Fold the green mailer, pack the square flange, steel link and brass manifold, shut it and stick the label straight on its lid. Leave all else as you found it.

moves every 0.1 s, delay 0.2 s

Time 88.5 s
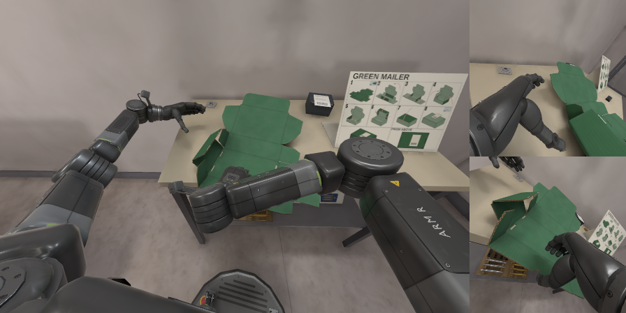C547 R496616320509596525532474591057t515511624i521583625m504582625r488583621l472586609e560565302 L456604397584546472464511407096t515526615i521381615m504379617r488379613l472383592e406583311 E513545

R504521505517500494500e459485496 L479504488488498503500
R507524513515500495500e472503496 L480506489488498503500
R508523517511500496500e489517498 L481507490490498503500
R508521517506500497500e500524499 L488517491492499502500
R506516513503500499500e506521500 L495524493494500502500
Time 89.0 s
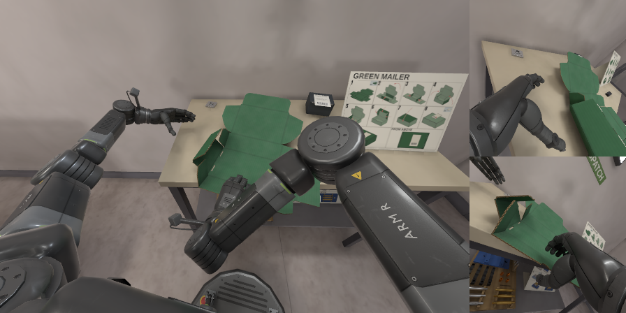C547 R498624322519583553528444578057t515511624i521583625m504582625r488583621l472586609e542556302 L445607392583543465467489406096t515526615i521381615m504379617r488379613l472383592e401581308 E513545

R504508507e506512500 L500517496
R502502502e503505500
R501499499500500500500
hold
hold
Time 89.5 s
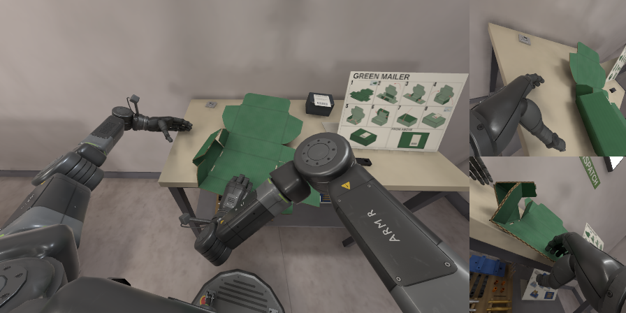C547 R500631328521579558526438574057t515511624i521583625m504583625r488583621l472586609e543563301 L441615389582542462468480407096t515526615i521381615m504379617r488379613l472383592e401582308 E513545

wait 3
L501498498
hold
hold
L501498499
hold
R501498500496500501500t500505500r500495500l500494500
R501495500490500504500e520501502
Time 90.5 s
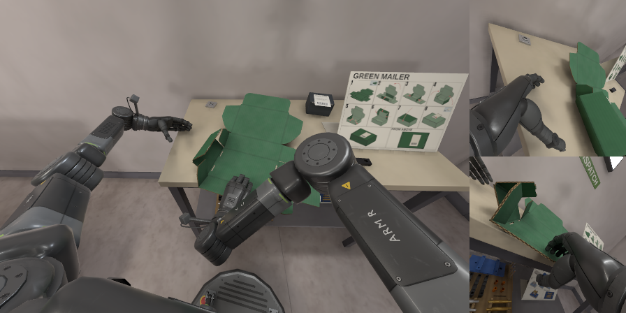C547 R500631328521579558526438574057t515511624i521583625m504583625r488583621l472586609e543563301 L441614389582542462468480407096t515526615i521381615m504379617r488379613l472383592e401582308 E513545

R501492501485500506500t500505500r500495500l500495500e531504502
R502491501483500506500t500504500r500495500l500494500e534506501
R502491502483500506500t500504500r500495500l500494500e531508499
R502492503482500507500t500504500m500501500r500495500l500495500e530509498
R502492504482500507500t500504500r500495500l500495500e528512496
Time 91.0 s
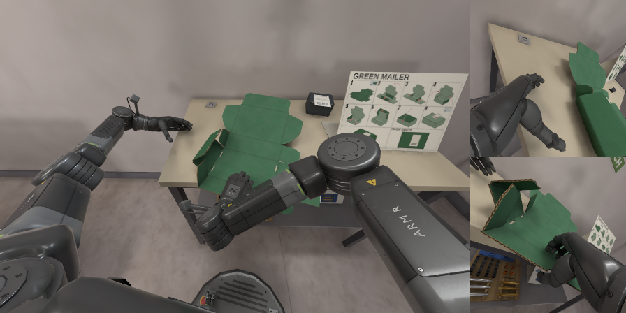C547 R500629328515591539530458586050t515517624i521583625m504583625r488576621l472576609e554564302 L441615389582543462468480407096t515526615i521381615m504379617r488379613l472383592e401582308 E513545

R503493504482500507500t500505499i500497500m500498500r500504500l500505500e524510496
R503494505485500506500t501517496i500490499m500494499l500507500
R503496504489500505500t502528492i500484498m500490499
R502497504492500503500t502527491i500483498m500492499
R502498504492500503500t502521492i499484497m500490499r500499500l500499500
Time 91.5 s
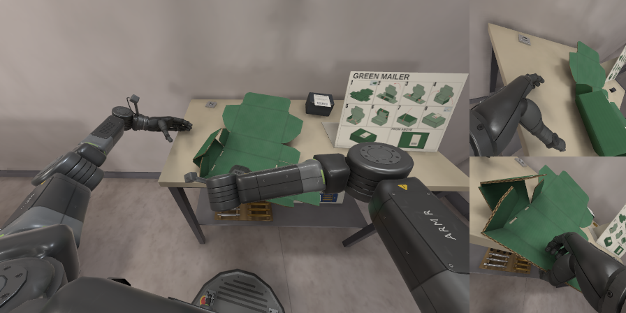C547 R500626329504599510533489594034t516529622i521577625m504579624r488576621l472578609e568568301 L441615389582542462468480407096t515526615i521381615m504379617r488379613l472383592e401582308 E513545

R502499504492500503500t501511496i499485496m500491498r500493500l500493500
R503499503492500503500t500506499i500486497m500492499r500491500l500491500
R503499503492500503500t501508497i500487496r500492500l500492500
R502499503492500503500t501507498i500490498m500497500
R502499503492500503500t501511495i500490497
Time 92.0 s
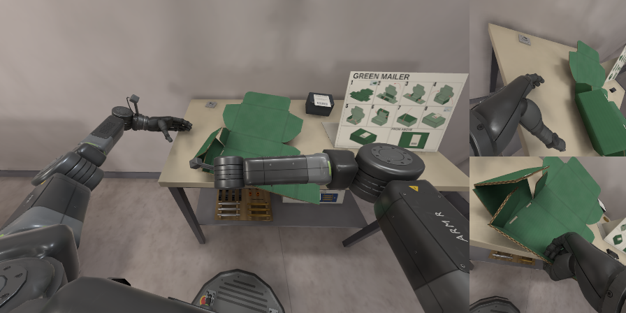C547 R501625331499600497534503594005t517546618i521565624m504567623r488569621l472571609e571568300 L441615389582542462468480407096t515526615i521381615m504379617r488379613l472383592e401582308 E513545

R503499504492500503500t501513494m500498500
R503499504492500503500t502516493i499487496m500495499r500498500l500498500
R503499504492500503500r500497500l500497500
R502499503494500503500t501513494i499489497r500497500
Rt501515493i500488497m500495499r500498500l500498500
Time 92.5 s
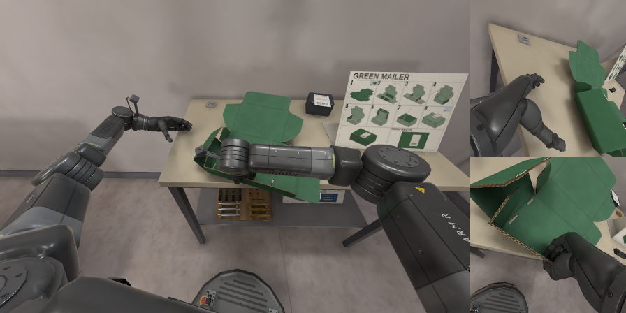C547 R501624333495598483533518593003t517546619i521564624m504566624r488566621l472568609e573569300 L441615389582542462468480407096t515526615i521381615m504379617r488379613l472383592e401582308 E513545

R502500500499498501500t502517492i500487496
R502500501499494500500t501514494i500488497r500498500l501498500
R503500502498491500500t502517491i500487496m500495498
R504500503498490500500t502518491
R504501502498490500500t501519490i500486495m500495499r500499500l500499500
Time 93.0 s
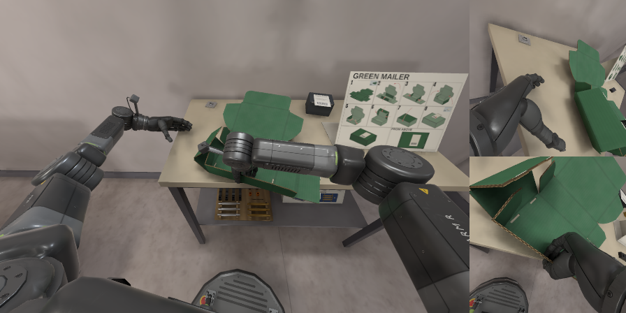C547 R502624334494597478528522593002t517546620i521563624m504564624r488563621l472564609e575569299 L441614389582542462468480407096t515526615i521381615m504379617r488379613l472383592e401582308 E513545

R503501502498489501500m501496499r500499500
R503501502498489501500
R503501502499489501500
R503501501499492500500t500520490i499485495m500498500r500499500l500499500
hold
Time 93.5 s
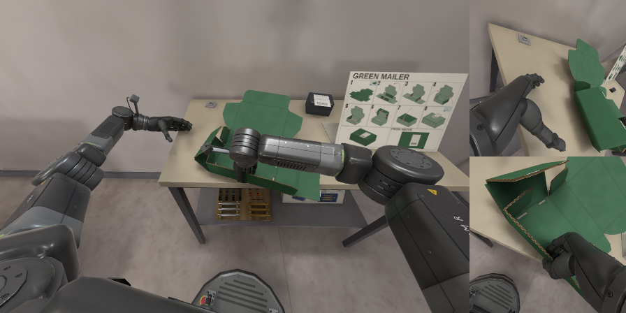C547 R503624336498597475510525596001t518546620i521563624m505561623r488561621l473563609e578569299 L441614389582543462468480407096t515526615i521381615m504379617r488379613l472383592e401582308 E513545

R502501499499498500500
Rt500520489i500483494m500498499r500499500l500499500
hold
R501501499
R501499499
R501497499
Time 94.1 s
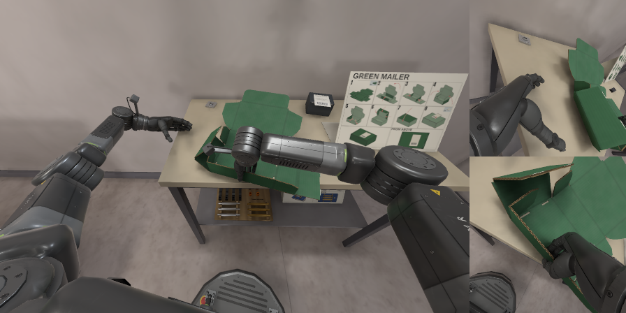C547 R504624336500597475504525597000t518546620i521563624m504560623r488560621l473562609e579568298 L441614389582542462468480407096t515526615i521381615m504379617r488379613l472383592e401582308 E513545

R501496499500498501500
R500497499500496501500
R500499498499495500500
R500499498499495500500t498520490m500498500
hold
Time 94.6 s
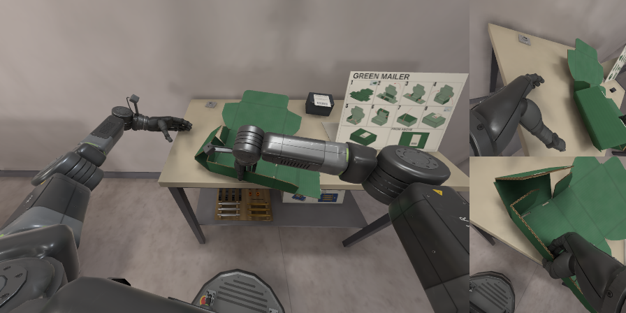C547 R504623336500597475501525597000t518547620i521564625m504560623r488560621l473562609e579568298 L441614389582543462468480407096t515526615i521381615m504379617r488379613l472383592e401582308 E513545

hold
hold
Rt498521488i499481493m500497499r500499500l500499500 L501498498
R500500498 L500498496 B500501499
R500500497500498501500 L499499494500499500500 B501503496
R500500495 L497499492500498500500 B503505493
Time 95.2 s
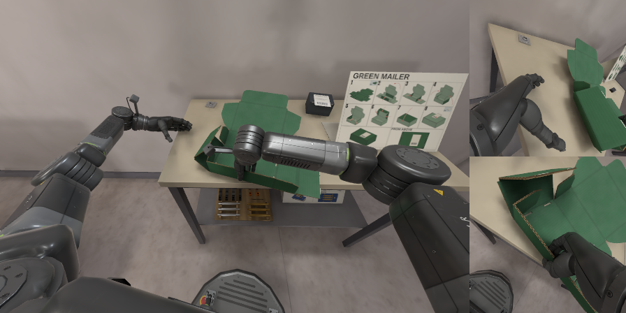C547 R503623336501597474498526597000t518547621i520564625m504560624r488559621l472561609e579568298 L441614389582543462468480407096t515526615i521381615m504379617r488379613l472383592e401582308 E513545

R499499494499498500500 L495499490500498500500 B504507491
R499500493499497500500 L494499488500498500500 B505508489
R499499492499497500500 L494498485500497500500 B506510487
R500499490499497500500 L494498483500496500500 B506511485
R499499489499496500500 L493498481500496500500 B507512484
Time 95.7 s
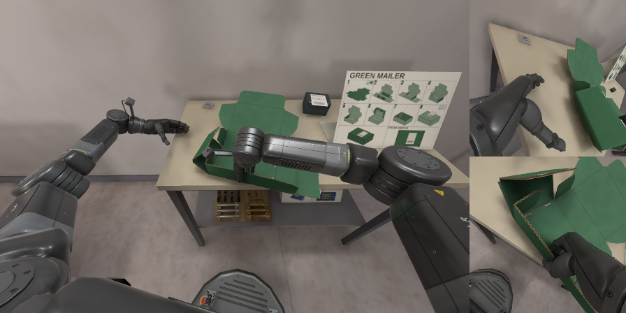C547 R503623333502597475495525597000t517547621i519564625m504560624r488559621l472561609e580568298 L439615385583542465471480406096t515526615i521381615m504379617r488379613l472383592e394583301 E513545

R499500489500496501500t498520489 L493499480500497499500 B507513482
R499500489500496501500 L493498480500497500500 B507513482
R499500488499496500500 L493498479500496500500 B508513481
R499499488499496500500 L493498479500496500500 B508513482
R500500489499496500500 L494499480500497500500 B507513483
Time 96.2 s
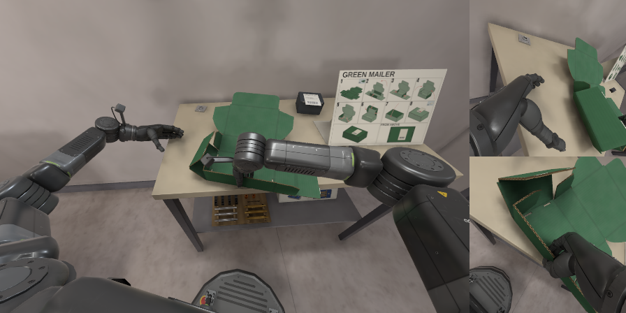C547 R502623329503597475489525596000t517547621i519564625m504561624r488559621l472561609e582569297 L435614375586543471477480405096t515526615i521381615m504379617r488379613l472383592e383582289 E513545

R500499490499496500500 L494499480500497500500 B507512484
R500499490499496500500 L495498481500497500500 B507512485
R501499491500497501500 L496499484500497500500e488483484 B506510486
R500500492500498501500 L497499486 B505509488
R501500493499498500500t497520488 L498498488500498500500 B504507490
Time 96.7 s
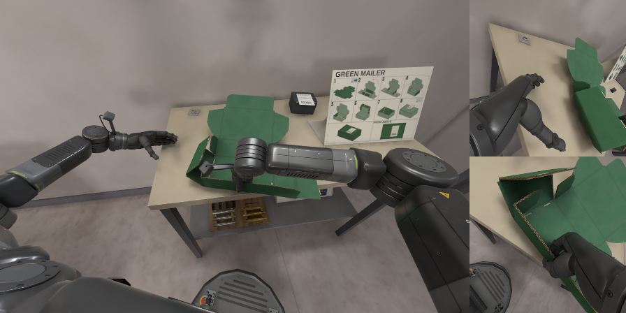C547 R502623324506597475482526595000t517547621i519564625m504561624r488559621l472561609e583569297 L432614366587543476483480404096t515526615i521381615m504379617r488379613l472383592e375577278 E513545

R501499495499498500500 L498498491 B502505493
R501499496 L499498494 B501503496
hold
hold
hold
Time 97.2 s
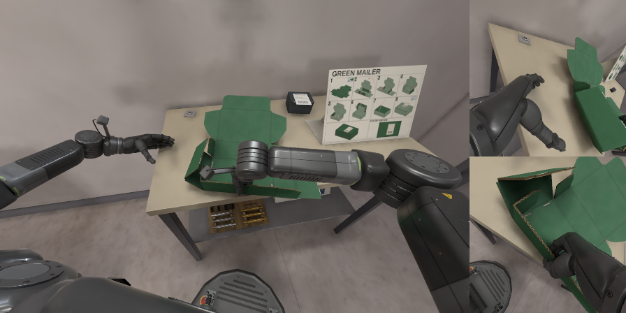C547 R502623321506597475480525595000t516547620i519564625m504561624r488559621l472561609e584569297 L431614362588542478486480403096t515526615i521381615m504379617r488379613l472383592e371571274 E513545

R501500502500508500500 L512501505502504498500
R501500504499515500500 L523503511504508495500
R500501506498519501500 L529504515505510494500
R501501506498518501500 L529504515505511494500
R501502504498513501500t498521489i501483494r500496499 L530504514505511494500
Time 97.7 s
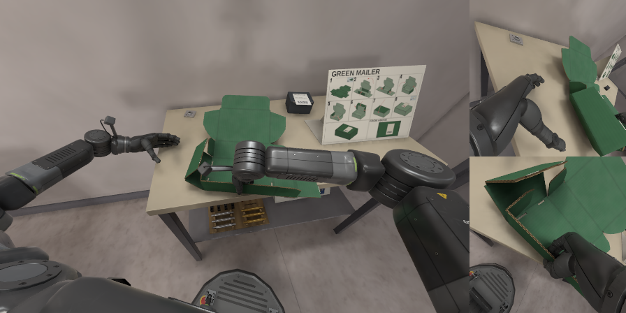C547 R502623323502597474493526596000t515547620i519563624m504561624r488559621l472561609e582570297 L436615365588539473478484404096t515526615i521381615m504379617r488379613l472383592e374576278 E513545

R501502502498507500500t498515493i502488497m500498500r500496499 L530504514505511494500
R501503500498503500500t498515493i501490497 L530504514506510494500
R501504499498501500500t499519490i500489496m500498499 L530504515506510493500
Rt500523488i499489496m500497499 L531504514505510493500
R501504499498500501500t501524487i499488496 L531503511504509494500
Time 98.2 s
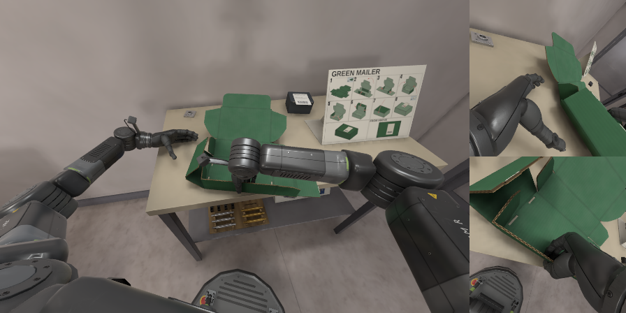C547 R502624324497596472509528596001t514545621i521560624m504561624r487559622l472561609e579571298 L451618372585533460458497409096t515526615i521381615m504379617r488379613l472383592e388590292 E513545

L532502505503506495500
R501504498t502524487 L531500500501504495500
L527499495499504495500e512505505
L522497491498505495500e508503503
L515497487499507495500
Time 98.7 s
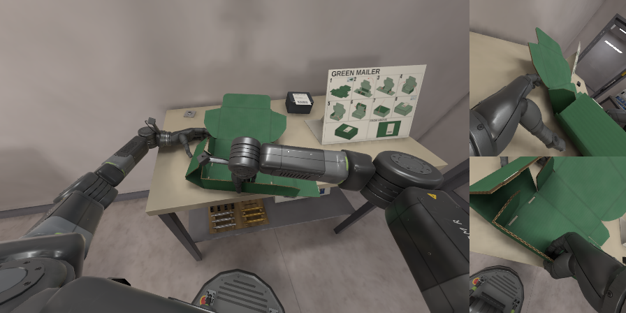C547 R501624324497596471509529595000t513545621i521560624m504561624r487559622l472561609e579571298 L467619375583526450447506415096t515526615i521381615m504379617r488379613l472383592e405596303 E513545

L509496485501508495500
Rt503525486 L504493484504505495500
L501490484507500495500e489511484
L500490483506497496500e484513478
L500492482503495497500
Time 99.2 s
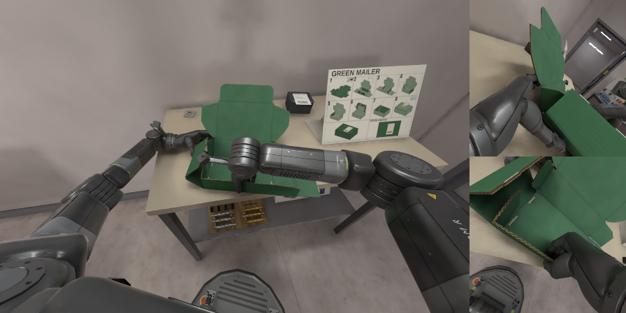C547 R501624324497596471509529595000t514545621i521560624m504561624r487559621l472561609e579571298 L472617368580520443440513421096t515526615i521380615m504379617r488379613l472383592e407598304 E513545

L501493482501494498500
L502493482499494499500i501501501
Rt504525486 L503494482498493499500e483508474
L503495481498492500500t501500500i501503502e484507473
L504495481498491501500
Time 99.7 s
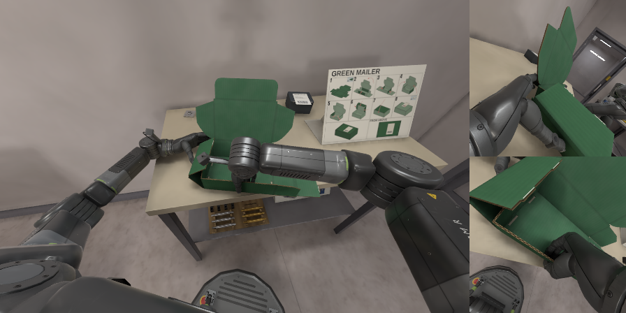C547 R501624324497596471509529595000t514545621i521560624m504561624r487559622l472561609e579571298 L472613360585519451448517416096t514526615i520378614m504379617r488379613l472383592e397603292 E513545

L505495481497490502500
L506496482497489504500i501504502
Rt505525486 L507497484498489505500
L506497490499493504500t501500501i501504502
hold
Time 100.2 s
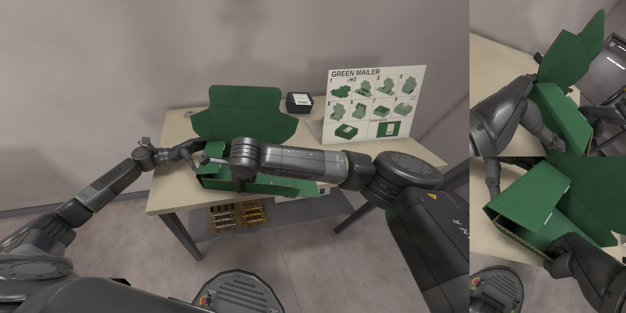C547 R501624324497596471509529595000t514545621i521560624m504561624r487559622l472561609e579572298 L475611352592521467464512407096t515527614i522379615m504379617r488379613l472383592e388603278 E513545

Lt503499501i500505503
Rt506526485 Li499505503
hold
L504499498499500502500t503499500
L503497501496497503500i499506503
L504494502493495507500
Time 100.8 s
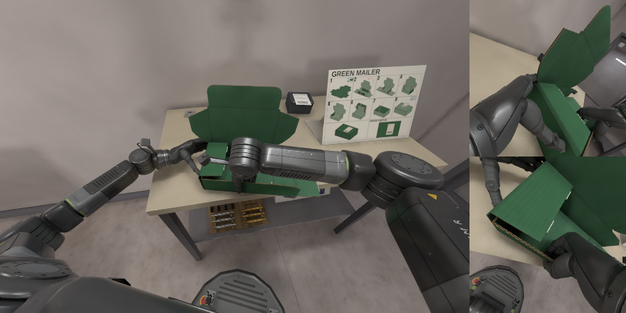C547 R502624324497596471509529595000t514545621i521560624m504561624r487559622l472561609e579572298 L475611351593522471468511406096t514527615i522379615m504379617r488379613l472383592e384600276 E513545

L506493501492495512500
L506493500495495514500t503499501
L505497499499494513500i500502501
L505499498502496510500t502498501
L505500498502498505500i501501500
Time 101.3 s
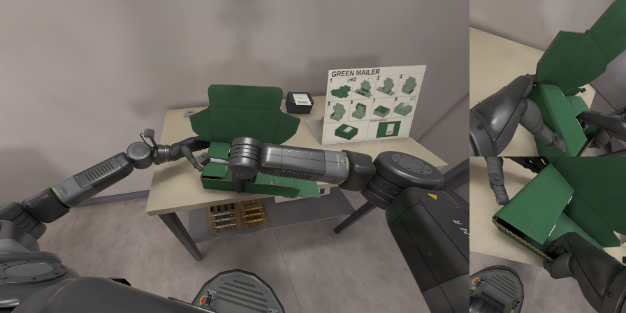C547 R502624324497596471509529595000t515545621i521560625m504561624r487559622l472561609e579572298 L476609352591533475475498403096t516527614i520383617m504379617r488379613l472383592e379588279 E513545

Rt507526485r500497499 Lt501498501i501500500
Li501500500
Li501500500
R500504498498500500500 L504501500t500498501i501500500
L503500503499499500500i501499500
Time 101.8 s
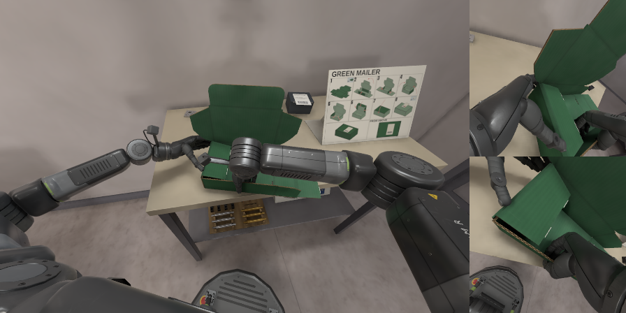C547 R502624324497596472509528595000t515545621i521560625m504561624r487559621l472561609e580572298 L477609352589540478477497403096t516527615i521382616m504379617r488379613l472383592e377582281 E513545

L503499506498500499500
L504500506501498499500i501499500
L505501503503496500500i501500500
L504501500503496500500
L504501499t498497501i501501500
